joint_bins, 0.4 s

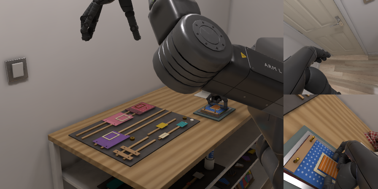R joints -48 31 68 85 71 -55 -27, 59 -717 21, 0 0 -100, 82 -57 0, 25, tips 16 20 107, 16 75 108, 6 44 72, -10 40 64, -22 39 57. L joints 112 22 -61 88 74 -112 59, 465 82 531, 0 0 -100, -100 0 0, 96, tips 15 12 123, 21 -106 124, 4 -106 125, -13 -107 122, -28 -104 102. Torso joints 360. Base. Camera 331 787 646, 8 -93 -35, -100 -9 0

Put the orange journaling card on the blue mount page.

128 128 128 128 128 128 128 38 130 137 128 128 128 128 128 128 128 128 128 129 129 128 131 128 128 128 128 128 128 128 255 128 128 128 128 128 128 128 128 128 128 128 128 128 128 128 128 128 128 128
